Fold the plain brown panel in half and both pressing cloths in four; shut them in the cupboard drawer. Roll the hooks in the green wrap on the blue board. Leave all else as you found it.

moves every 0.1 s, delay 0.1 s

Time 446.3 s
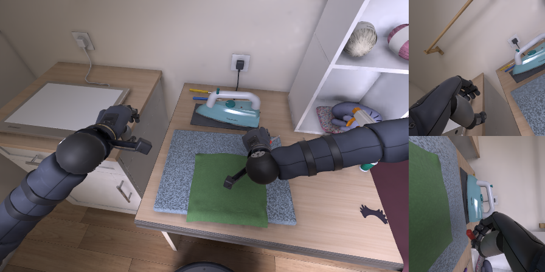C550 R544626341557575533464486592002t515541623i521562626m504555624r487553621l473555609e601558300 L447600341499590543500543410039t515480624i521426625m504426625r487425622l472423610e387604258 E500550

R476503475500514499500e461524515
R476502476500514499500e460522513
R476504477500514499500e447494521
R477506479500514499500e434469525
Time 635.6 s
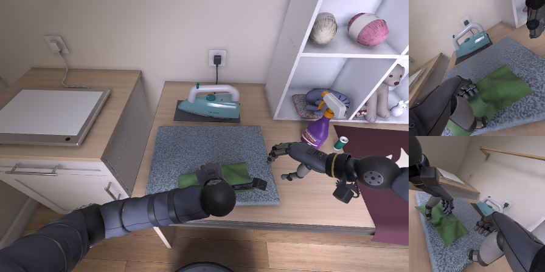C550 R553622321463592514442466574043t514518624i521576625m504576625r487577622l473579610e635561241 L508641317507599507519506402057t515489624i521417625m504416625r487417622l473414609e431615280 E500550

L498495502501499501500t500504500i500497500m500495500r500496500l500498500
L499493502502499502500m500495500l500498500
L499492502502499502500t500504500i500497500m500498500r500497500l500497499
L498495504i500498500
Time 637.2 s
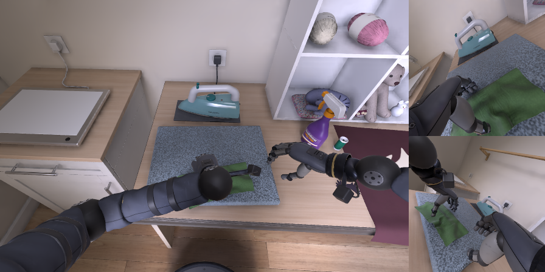C550 R553622321463592514442466574043t514518624i521576625m504576625r487577622l473579610e635561241 L504640324504600504522503403087t515504624i521402625m504403625r487402622l473404606e430613281 E500550

L500504501497500499500t501500500
L500504501497500499500t500499500i500501500
L500505500497500500500
Le499498502
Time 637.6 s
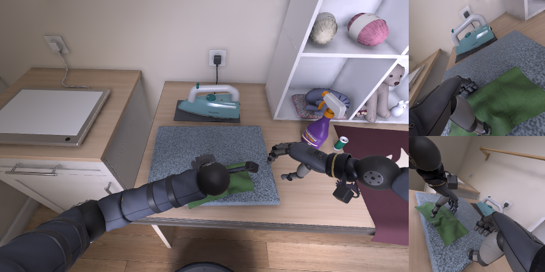C550 R553622321463592514442466574043t514518624i521576625m504576625r487577622l473579610e635561241 L504642324506600500522499403088t515505624i521401625m504402625r487401622l472401605e430614281 E500550

L500501500
hold
hold
Lt500496500i500504500m500504500r500504500l500503502
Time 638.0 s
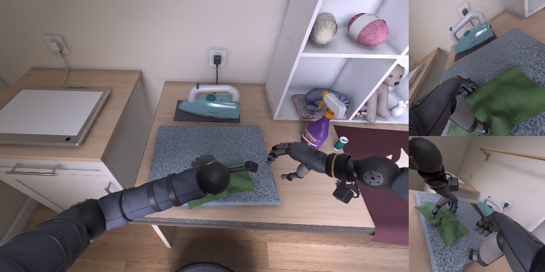C550 R553622321463592514442466574043t514518624i521576625m504576625r487577622l473579610e635561241 L504643324505600499523498403087t515504624i521402625m504402625r487401622l472401605e430613282 E500550

Lt500495501i500503501m500501500r500507500l500506502
L500500499t500496500i500503500m500503500r500502500l500502501
L500501499501500500500t500495500i500505500m500505500r500504500l500504502
Li500503500r500504500l501505502
Lt500496500i500504500m500505500l501506502
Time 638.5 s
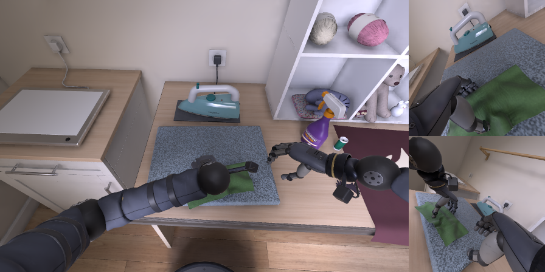C550 R553622321463592513442466574043t514518624i521576625m504576625r487577622l473579610e635561241 L504643324505600499523498403077t515499624i521407626m504406625r487406622l472405607e430613281 E500550

Lt500496500i500504500m500505500r500505500l500504501
Lt500496500i500507500m500505500r500505500l500505500
Lt500496500i500504500m500505500r500505500
L500500500499500499500t500496500i500504500m500505500r500505500
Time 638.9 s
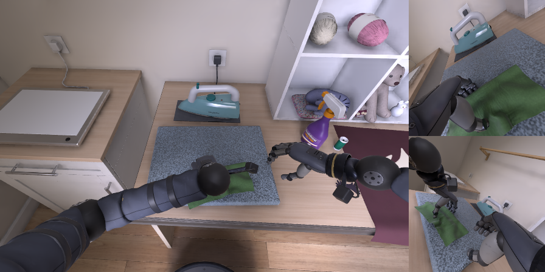C550 R553622321463592514442466574043t514518624i521576625m504576625r487577622l473579610e635561241 L504643324505600500522498403065t515493624i521414626m504412625r487413622l473414609e430613281 E500550

Lt500499500i500499500m500500501r500505500l500502500
L500500500500500500500t500495500i500503500m500501500r500505500l500503500
Lt500491500i500505500m500502500
Lt501488499i500507499m500503499l500502500
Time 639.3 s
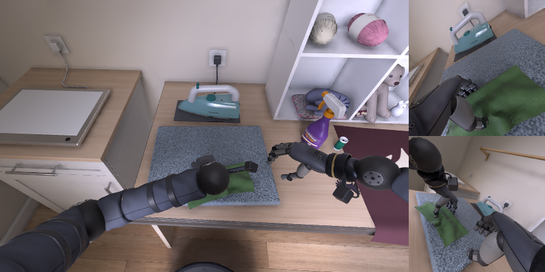C550 R553622321463592514442466574043t514518624i521576625m504576625r487577622l473579610e635561241 L504643324506600499522498403060t515490624i521415626m504415625r487418622l473417609e430613281 E500550

Lt501489499i500507500m500505500r500503500l500503500
Lt500494499m500505500r500505500l500505500
Lm500504500r500506500
Ll500503500
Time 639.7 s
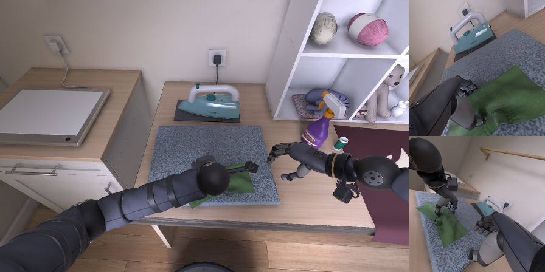C550 R553622321463592514442466574043t514518624i521576625m504576625r487577622l473579610e635561241 L504643324505600499523498403049t515483624i521420626m504419625r487421622l473421609e430613281 E500550

Lt500496500r500505500l500502500
Lt500496500
Lt500496500
Ll500501500
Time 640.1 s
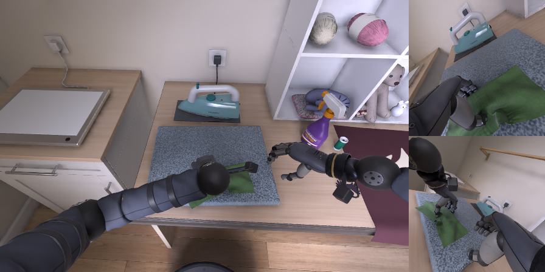C550 R553622321463592514442466574043t514518624i521576625m504576625r487577622l473579610e635561241 L504643324506600499523498403049t515485624i521421626m504421625r487424622l472424609e430613281 E500550

Lt500496499i500503499
Lt500497500i500502500r501501499l500499500
Lt500498500i500501500r501499499l500496500
Lr500497499l500495500
L500500499499500500500t500496500i500503500m500502501r500499500l500498500
Lt500495499m500501500r500504500l500504500
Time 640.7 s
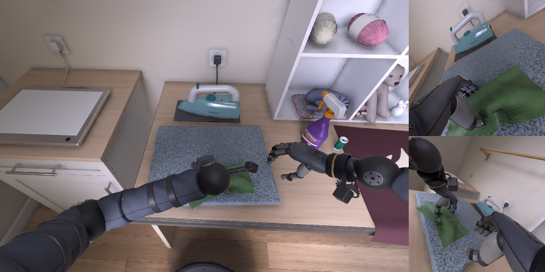C550 R553622321463592514442466574043t514518624i521576625m504576625r487577622l473579610e635561241 L504643324506600499523498403050t515486624i521421626m504422625r488423621l472421609e430613281 E500550

Lt500490499i500506499m500502500
Lt500486498i500508499m500503499
hold
hold
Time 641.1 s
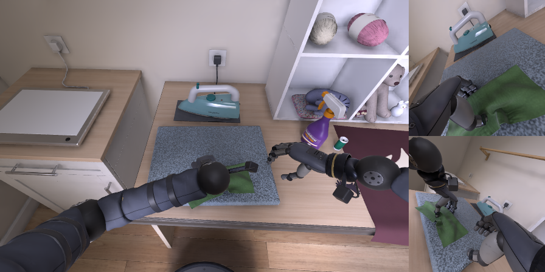C550 R553622321463592514442466574043t514518624i521576625m504576625r487577622l473579610e635561241 L504643324505600498523497403048t515485624i521422626m504422625r487424622l472425609e430613281 E500550

hold
hold
hold
hold
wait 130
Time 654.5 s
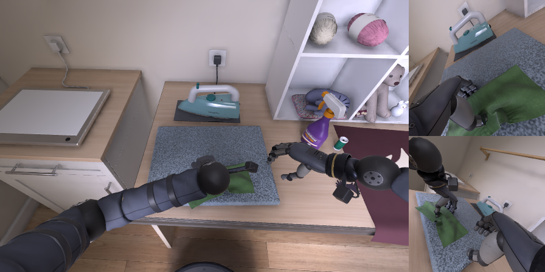C550 R553622321463592514442466574043t514518624i521576625m504576625r487577622l473579610e635561241 L504643324505600498523497403048t515485624i521422626m504422625r487424622l472425609e430613281 E500550

L500498500
L500497500
L500496500
L500496500
L500495500
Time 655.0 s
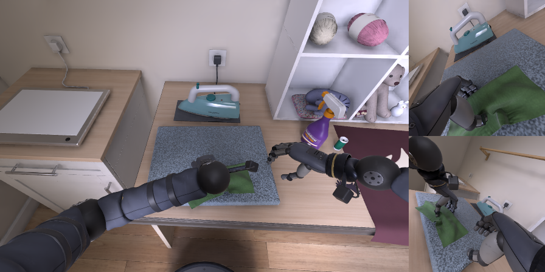C550 R553622321463592513442466574043t514518624i521576625m504576625r487577622l473579610e635561241 L504642324506600498522497403048t515485624i521422626m504422625r487424622l472425609e430613282 E500550

L500494501
L500493502m500503500r500504500l500501500
L500493502
L500493501
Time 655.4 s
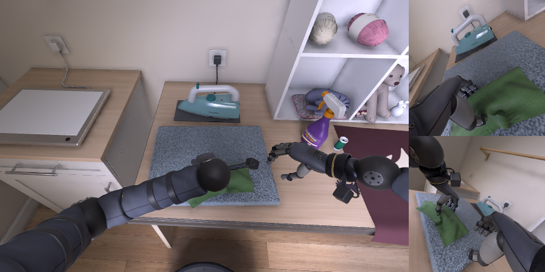C550 R553622321463592513442466574043t514518624i521576625m504576625r487577622l473579610e635561241 L504640325505600498522497403047t516484624i521422626m504423625r487425622l472426609e431613282 E500550

L500494500i500508499
L500496500
hold
hold
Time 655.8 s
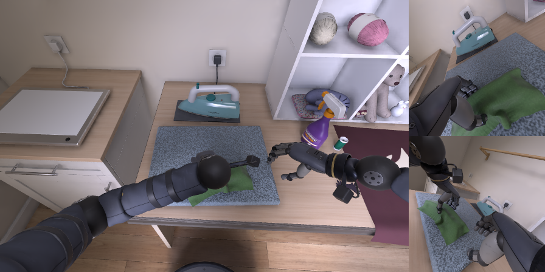C550 R553622321463592514442466574043t514518624i521576625m504576625r487577622l473579610e635561241 L504638325506600498523497403047t516484624i521422626m504423625r487425622l472426609e431612283 E500550

hold
L499495502502501500500
L499491504504502501500
L499489506504502501500
L499489506504502501500
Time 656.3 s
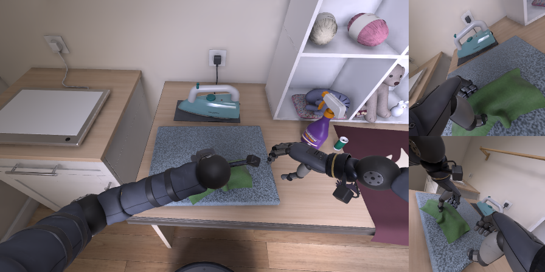C550 R553622321463592514442466574043t514518624i521576625m504576625r487577622l473579610e635561241 L504636326505600502521501402047t516484624i521422626m504423625r487425622l472426609e431611284 E500550

L499489506504503501500
L500489506505503501500
L500490508505502500500
L500492509506502500500
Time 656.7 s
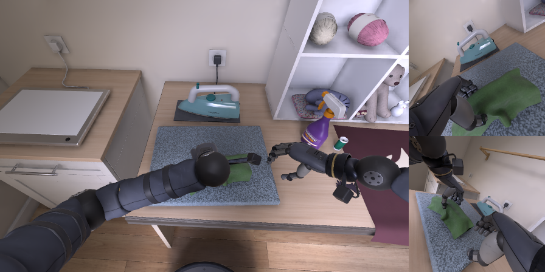C550 R553622321463592514442466574043t514518624i521576625m504576625r487577622l473579610e635561241 L504631329504600508517507402047t516484624i521422626m504423625r487425622l472426609e430610286 E500550

L499493510506502501500e495493507
L499494510506502501500
L499493511506502501500
L500493511506503501500
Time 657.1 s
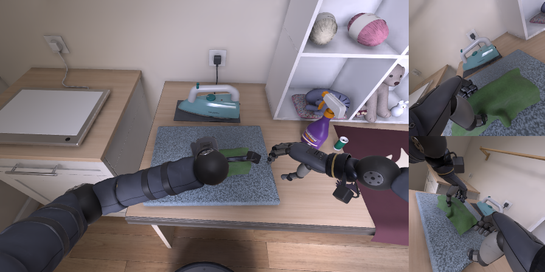C550 R553622321463592513442466574043t514518624i521576625m504576625r487577622l473579610e635561241 L503628334503599517514516402047t516484624i521422626m504423625r487425622l472426609e428607288 E500550

L500493510505503501500
L500494510505502500500
L500495510506502500500
L500497510506502501500
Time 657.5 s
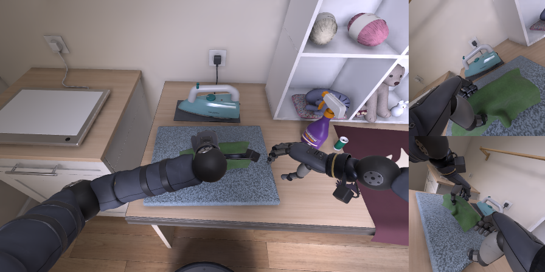C550 R553622321463592514442466574043t514518624i521576625m504576625r487577622l473579610e635561241 L503625339503597524510524403047t516484624i521422626m504423625r487425622l472426609e427605290 E500550

L500498510506502501500
L500498511506502500500
L499498511506501500500
L500498510506501500500
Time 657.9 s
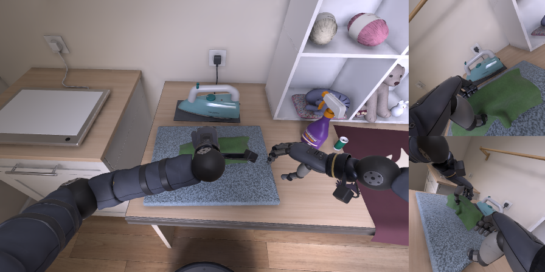C550 R553622321463592514442466574043t514518624i521576625m504576625r487577622l473579610e635561241 L503624344503594533507533406047t516484624i521422626m504423625r487425622l472426609e426604291 E500550

L500498510506502500500
L500498510506502500500
hold
L500500502
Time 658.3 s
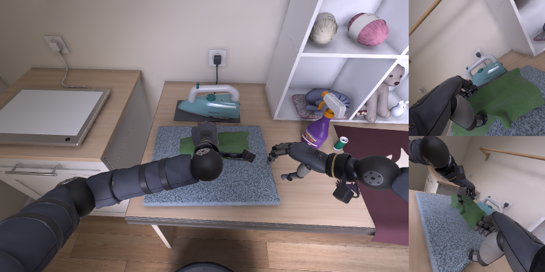C550 R553622321463592514442466574043t514518624i521576625m504576625r487577622l473579610e635561241 L504624348503591541505540409047t516484624i521422626m504423625r487425622l472426609e424604291 E500550

hold
hold
hold
hold
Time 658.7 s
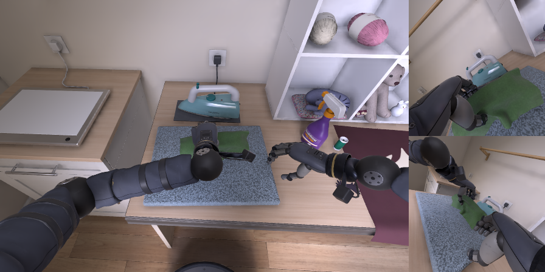C550 R553622321463592514442466574043t514518624i521576625m504576625r487577622l473579610e635561241 L504624348503591541505541409047t516484624i521422626m504423625r487425622l472426609e424604291 E500550

hold
hold
hold
hold
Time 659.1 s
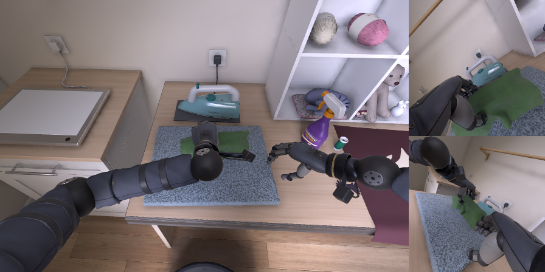C550 R553622321463592513442466574043t514518624i521576625m504576625r487577622l473579610e635561241 L504624348503591541505541409047t516484624i521422626m504423625r487425622l472426609e424604291 E500550

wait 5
L499500499501500501500
L500502497504501501500e497499500
L501505495507501500500
L501506494509501500500
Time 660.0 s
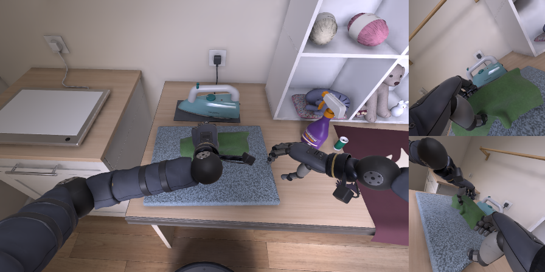C550 R553622321463592513442466574043t514518624i521576625m504576625r487577622l473579610e635561241 L504624348503590544504544410047t516484624i521422626m504423625r487425622l472426609e424603291 E500550

L501506493509501500500
L501506492507501500500
L500506491504500500500
L499505492503500500500
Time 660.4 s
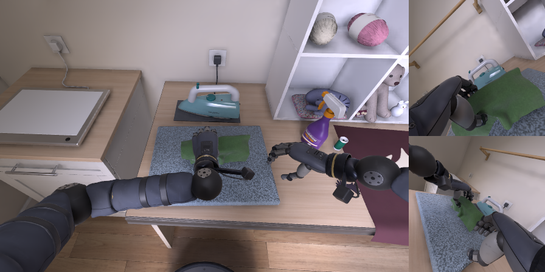C550 R553622321463592513442466574043t514518624i521576625m504576625r487577622l473579610e635561241 L504627345503584554503554416047t516484624i521422626m504423625r487425622l472426609e422606287 E500550

L499505492503500500500
L500506491503500500500
L500506491503500500500
L500505492503500501500
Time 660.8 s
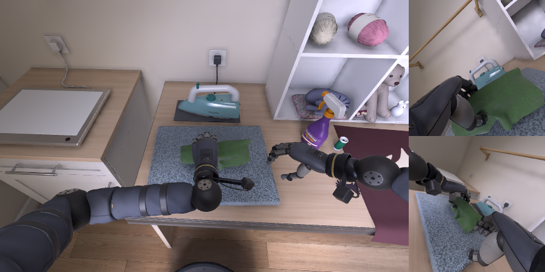C550 R553622321463592513442466574043t514518624i521576625m504576625r487577622l473579610e635561241 L504629342504582558503558418047t516484624i521422626m504423625r487425622l472426609e422608286 E500550

L499505492502500501500e499501498
L499505491501500500500
L499505492
L500506491
